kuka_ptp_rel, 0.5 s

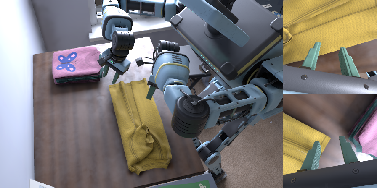R joints 122 49 -84 127 -106 99 46, 471 -220 75, 27 -15 -95, 46 -85 26, 39. L joints 131 2 -91 118 81 -92 68, 363 -59 78, 28 -2 -96, -71 -67 -20, 39. Torso joints 302. Base. Camera 779 607 985, -32 -57 -76, -88 48 0

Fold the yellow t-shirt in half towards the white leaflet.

R: PTP_REL {A1 -2.53, A2 -1.08, A3 2.53, A4 -4.32, A5 5.47, A6 0.53, A7 15.19}
L: PTP_REL {A1 -2.52, A2 -7.18, A3 0.15, A4 -6.26, A5 -1.75, A6 -0.07, A7 13.92}
